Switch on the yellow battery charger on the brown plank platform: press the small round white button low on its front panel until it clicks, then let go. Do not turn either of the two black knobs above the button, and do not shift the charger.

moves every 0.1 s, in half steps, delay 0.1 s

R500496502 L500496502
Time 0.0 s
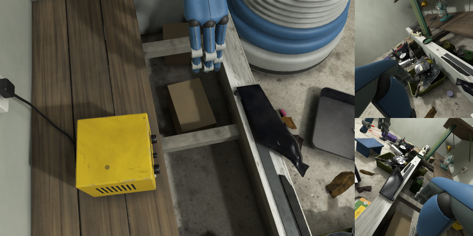C567 R523656382500600500520500402154t526483696i537667699m507668700r478668694e535501364 L638642325500600500480500598154t526517696i537333699m507332700r478331694e702495392

Rt511506502i500505498m500501500
Rt559542501i503524489m500514498r499506498
Rt592589480i506545473m500536493r498519493
Rt582629447i509554461m501555481r494546477
Rt519638425i507537470m501558468r494547474 L502498502
Rt474600440i504520481m501532478r494538472
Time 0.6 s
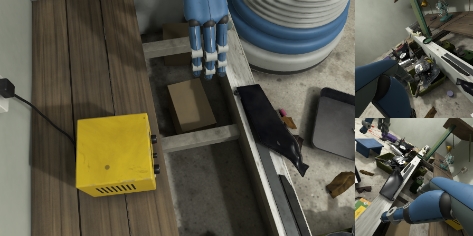C567 R524656382500600500520500402099t628589665i544712672m507715688r474702680e535501364 L638642325500600500480500598154t526517696i537333699m507332700r478331694e702495392

Rt470548471i502509490m500516485r497514488
Rt483513494i501506494m500505495
Rt497491512i503493506m500467522r501480516
R502496500t487482522i504479517m501375527r505407532
Rt474472525i504462526m501330468r510346487
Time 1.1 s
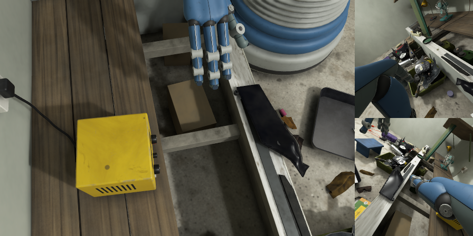C567 R523656382500600500520500402037t596656629i548716668m508721683r471714672e535501364 L639642325500600500480500598154t526517696i537333699m507332700r478331694e702495392

Rt462473517i503472517m501369411r510362423
Rt472484508i501485507m501447412r506429404
Rt486491502i501497500
Rt496496501i500499499m500501489
Rt499499498i500500498r500501496
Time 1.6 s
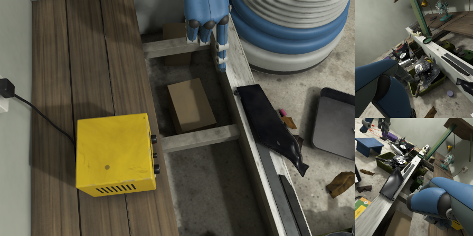C567 R523656382500600500521500402000t558628651i550674696m510564606r482560597e536501364 L639642325500600500480500598154t526517696i537333699m507332700r478331694e702495392

R499496494500498504500t500497501r500500498
R498494482501496510500t499498500i500503497r500500499
R497490464502492522500
R495486446503490532500t499499500
R493482432504488540500
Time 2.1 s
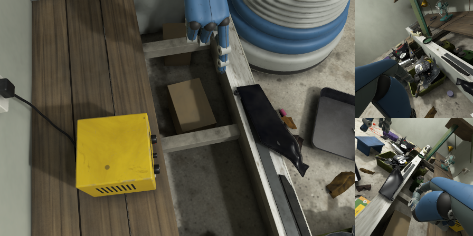C567 R523656379494600501523502403000t556624651i550676693m509565603r482560595e542498363 L639642325500600500480500598154t526517696i537333699m507332700r478331694e702495392

R495480424504486546500
R494480420505484548500
R496480420505484550500
R496482420505484550500
R498482420505484550500
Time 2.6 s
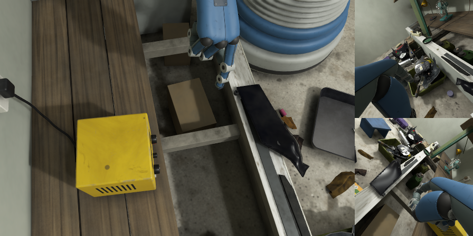C567 R519653365467594503529513405000t556624651i550676693m509565603r482560595e568490363 L639642325500600500480500598154t526517696i537333699m507332700r478331694e702495392

R500484420503484550500
R502484419503482550500
R504486419503482550500e641530547
R506488419503482550500e623534548 L500496502e498510500
R508490419503484548500e611540549 Le500510500
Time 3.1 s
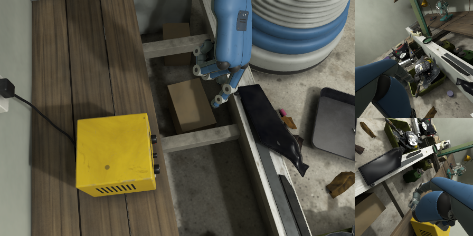C567 R517651350440580502533527409000t556624651i550676693m509565603r482560595e595492370 L639642325500600500480500598154t526517696i537333699m507332700r478331694e702495392

R510490421503484548500e608554554
R513494422503482548500e606570560
R515496422503482548500e592574557
R517496422502482546500e560570542
R517498424502482546500e535562529
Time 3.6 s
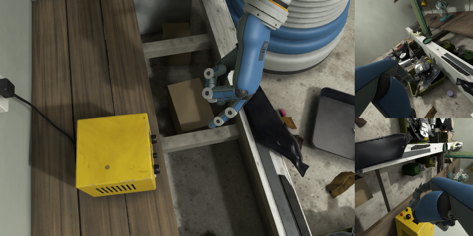C567 R516649334418558498531540414000t556624651i550676693m509565603r482560595e613502379 L639642325500600500480500598154t526517696i537333699m507332700r478331694e702496392

R515502428502482544500e514558517
R515504428504482546500e501562510
R515506428504480546500e491570507
R515508426504480546500e478574500
R514510432504482542500e467570495 L502496502
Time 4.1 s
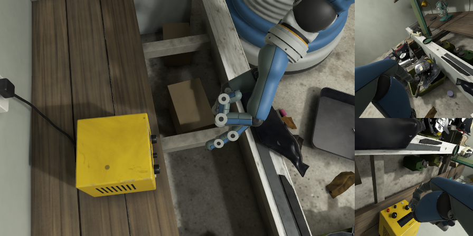C567 R518649319406532491526552418000t556624651i550676693m509565603r482560595e615513382 L638642325500600500480500598154t526517696i537333699m507332700r478331694e702496392

R511508443503484536500e461562490
R508506461503488526500e463548490
R504500478502492516500e473532493
hold
hold
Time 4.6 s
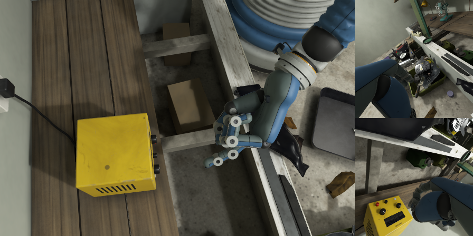C567 R520649310402512484520558421000t556624651i550676693m509565603r482560595e610520381 L639642325500600500480500598154t526517696i537333699m507332700r478331694e702495392

R500496500
hold
hold
hold
hold
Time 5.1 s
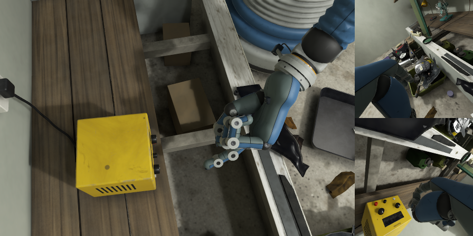C567 R520649309402512483521559422000t556624651i550676693m509565603r482560595e610520381 L639642325500600500480500598154t526517696i537333699m507332700r478331694e702496392

R500492504
hold
hold
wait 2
R490512501e471518487
R476530500e446528477
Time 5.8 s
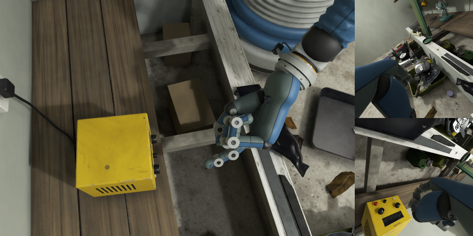C567 R520649310402512483521559422000t556624651i550676693m509565603r482560595e610520381 L639642325500600500480500598154t526517696i537333699m507332700r478331694e702496392

R456558500e406548465
R438578498500498500500e393572470
R421588496
R409590493500496500500
R397578492500494498500
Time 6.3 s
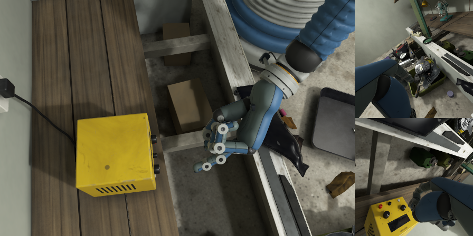C567 R510661309402511484519559422000t556624651i550676693m509565603r482560595e593532376 L639642325500600500480500598154t526517696i537333699m507332700r478331694e702496392

R393562490
R403538491
R423518491
R445504493
R461498496500496498500
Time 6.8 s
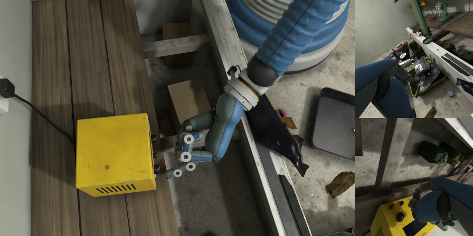C567 R493672307402511483521559422000t556624651i550676693m509565603r482560595e580542377 L639642325500600500480500598154t526517696i537333699m507332700r478331694e702495392

R472496497
R476496498
R484494500
hold
hold
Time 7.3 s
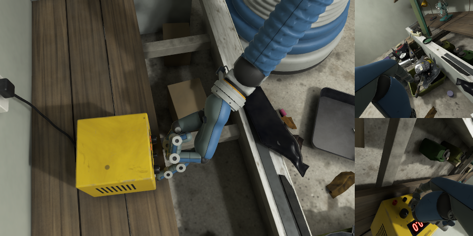C567 R488672307403512481522559422000t556624651i550676693m509565603r482560595e578542376 L639642325500600500480500598154t526517696i537333699m507332700r478331694e702495392

Ri500499500
hold
hold
R517494504
R537494506
R569488511i500498501
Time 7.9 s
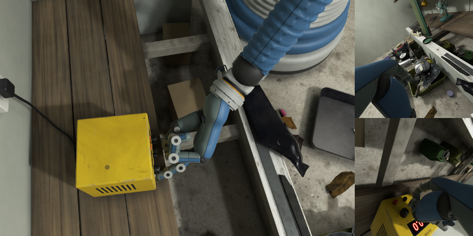C567 R489672307403513481523559422000t556624651i550676693m509565603r482560595e579542376 L639642325500600500480500598154t526517696i537333699m507332700r478331694e702496392

R594478515i500499500e557484509
R608464520
R610448519i500501500
R604430518
R594422517e547420487
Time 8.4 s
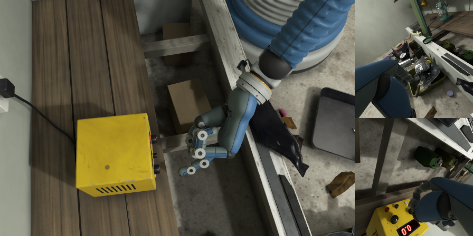C567 R507666309403513480524559422000t556624651i550676693m509565603r482560595e592534377 L639642325500600500480500598154t526517696i537333699m507332700r478331694e702496392

R578422513e529422483
R559432508e508432481
R537454504e497458486
R518472504e487482489
Re485500493
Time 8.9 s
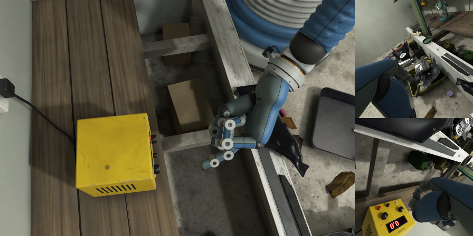C567 R518655311403513480523559422000t556624651i550676693m509565603r482560595e597520374 L639642325500600500480500598154t526517696i537333699m507332700r478331694e702496392

hold
hold
hold
hold
hold
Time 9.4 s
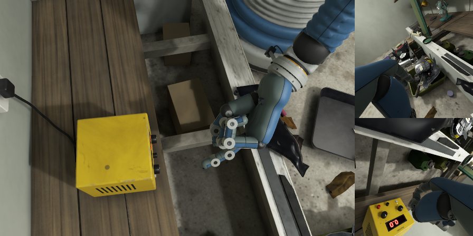C567 R518655311403512481522559422000t556624651i550676693m509565603r482560595e596520374 L639642325500600500480500598154t526517696i537333699m507332700r478331694e702496392

hold
hold
hold
hold
hold
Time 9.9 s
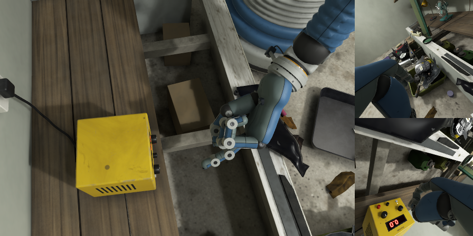C567 R518655311403512481522559422000t556624651i550676693m509565603r482560595e596520374 L639642325500600500480500598154t526517696i537333699m507332700r478331694e702496392

done
